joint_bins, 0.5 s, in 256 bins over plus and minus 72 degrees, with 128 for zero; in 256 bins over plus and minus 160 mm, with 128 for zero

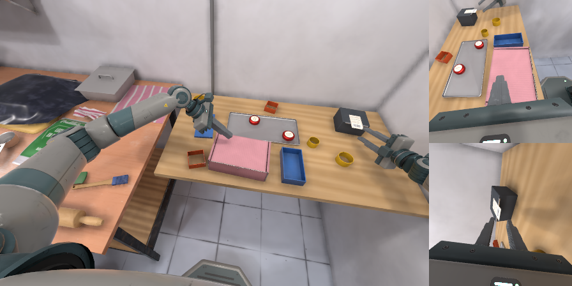R joints 33 57 -47 66 -33 13 14, 781 -544 91, 90 24 -35, -37 4 -93, 35. L joints 53 34 -61 93 -93 61 -41, 642 43 128, 8 -69 -72, -99 -11 0, 0. Torso joints 850. Base. Head 10 51. Camera 131 11 710, 62 11 -78, 17 -98 0

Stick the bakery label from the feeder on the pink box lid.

139 117 126 107 125 137 125 71 128 128 128 128 128 128 128 0 128 128 128 128 128 128
